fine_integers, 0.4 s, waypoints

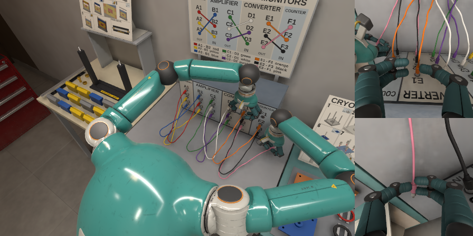R 516 -259 29, 11 -2 -99, 54 84 4, 4, tips 0 -12 128, 12 9 130, -12 10 130. L 514 -113 182, 13 -1 -99, 0 100 -1, 18, tips 0 18 129, 12 -17 130, -12 -17 130. Base. Camera -115 -275 868, 52 43 -74, 55 -83 -10
51585,-25861,2901,8480,29041,134,355,0,-1153,12849,1152,874,12952,-1152,950,12988,51390,-11289,18223,18,30068,-89,1833,0,1845,12932,1151,-1703,13044,-1151,-1692,13043,0,0,0

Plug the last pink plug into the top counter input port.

51269,-24035,12020,4055,30084,-140,0,0,11,12108,1152,-100,12424,-1152,-107,12433,49061,-6397,18223,16,30124,-80,1880,0,1816,12933,1152,-1694,13060,-1151,-1680,13035,2,5,0
